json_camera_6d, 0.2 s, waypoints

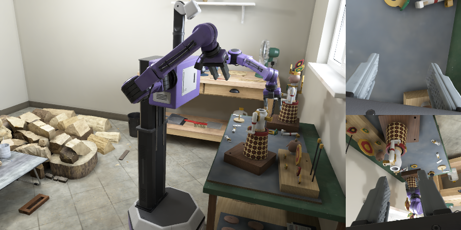R 201 -161 1141, 41 63 66, -79 -13 61, 41. L 617 -45 1699, 21 91 36, 87 0 -49, 69. Base. Camera 750, 3 -94 -34
{"right": {"position": [0.201, -0.161, 1.141], "rotation": [-0.465, 0.765, -0.446, -0.786, -0.125, 0.605], "gripper": 0.041}, "left": {"position": [0.617, -0.045, 1.699], "rotation": [0.444, -0.418, 0.793, 0.872, -0.003, -0.490], "gripper": 0.069}, "base": [0.000, 0.000, 0.000]}

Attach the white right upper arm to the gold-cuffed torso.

{"right": {"position": [0.200, -0.161, 1.141], "rotation": [-0.464, 0.765, -0.446, -0.786, -0.125, 0.605], "gripper": 0.041}, "left": {"position": [0.646, -0.032, 1.725], "rotation": [-0.242, -0.318, 0.917, 0.944, -0.297, 0.146], "gripper": 0.069}, "base": [0.000, 0.000, 0.000]}
